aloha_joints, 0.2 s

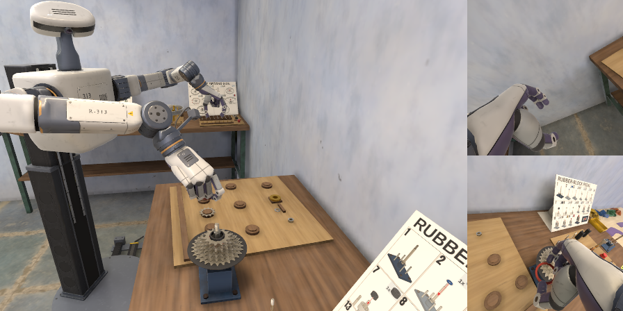R joints 110 57 -115 102 66 -60 88, 626 -298 184, 9 23 -97, 87 -49 -4, 23, tips 16 21 107, 17 73 108, 6 44 66, -10 42 59, -22 41 54. L joints 97 79 -84 129 63 -91 78, 466 361 237, 1 -1 -100, -86 -50 -1, 55, tips 15 -12 124, 24 -82 125, 7 -82 125, -10 -40 66, -21 -39 59. Torso joints 682. Base. Camera 814 -871 526, -19 91 -36, 98 20 0
[1.693, 1.383, -1.458, 2.255, 1.098, -1.597, 1.354, 0.57, 0.015, -0.012, 0.124, 0.024, -0.082, 0.125, 0.007, -0.082, 0.125, -0.010, -0.040, 0.066, -0.021, -0.039, 0.059, 1.925, 0.992, -2.008, 1.774, 1.151, -1.045, 1.532, 0.24, 0.016, 0.021, 0.107, 0.017, 0.073, 0.108, 0.006, 0.044, 0.066, -0.010, 0.042, 0.059, -0.022, 0.041, 0.054, 0.682, 0.000, 0.000, 0.000]

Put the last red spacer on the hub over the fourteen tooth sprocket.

[1.693, 1.382, -1.457, 2.254, 1.097, -1.598, 1.353, 0.58, 0.015, -0.012, 0.124, 0.024, -0.082, 0.125, 0.007, -0.082, 0.125, -0.010, -0.040, 0.066, -0.021, -0.040, 0.059, 1.884, 1.052, -1.973, 1.618, 1.269, -0.881, 1.245, 0.08, 0.016, 0.023, 0.106, 0.018, 0.069, 0.107, 0.006, 0.044, 0.066, -0.010, 0.041, 0.060, -0.021, 0.040, 0.054, 0.682, 0.000, 0.000, 0.000]
